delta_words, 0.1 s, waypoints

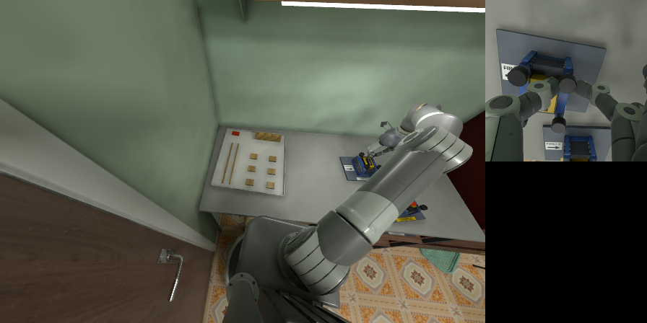R 725 729 505, 0 100 0, 100 1 9, 17, tips 0 -20 176, 30 103 173, 0 20 176, -30 103 172. Base. Camera 834, 0 85 53, 100 0 0

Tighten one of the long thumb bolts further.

R right 1 up 1 away 2 cw 21 close 17t500535481i500492503m500452471r500494502 B500500500
